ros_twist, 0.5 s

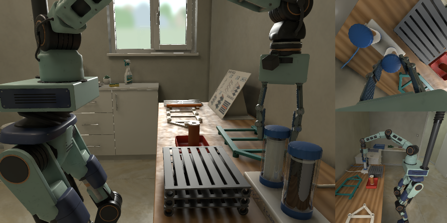R 627 -244 178, 1 0 -100, -87 50 -1, 57. Base. Camera 351 -767 354, 2 97 -23, 100 -3 -1

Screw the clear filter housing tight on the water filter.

twist: {linear: {x: 0.000, y: 0.000, z: -0.001}, angular: {x: -0.01, y: 0.00, z: -2.09}}
gripper: {position: 0.042}
cmd_vel: {linear: {x: 0.000, y: 0.000}, angular: {z: 0.000}}
